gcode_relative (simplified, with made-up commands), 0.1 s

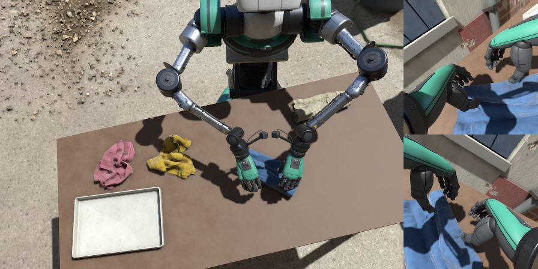R 622 -39 858, 11 25 -96, 97 18 16, 50, tips 15 14 125, 21 79 125, 4 80 125, -13 79 121, -28 82 109. L 622 57 866, 11 -24 -96, -98 15 -15, 51, tips 15 -14 124, 21 -80 125, 4 -80 125, -13 -80 122, -27 -82 109. Base. Camera 1014 -164 2154, -42 -7 -91, 0 100 -7

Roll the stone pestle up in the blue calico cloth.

T1 G91 G1 X-0.6 Y-0.1 Z-0.2 A0.0 B0.2 C0.0 S50.3
T2 G91 G1 X-0.2 Y0.1 Z-0.3 A0.0 B0.0 C0.0 S50.7
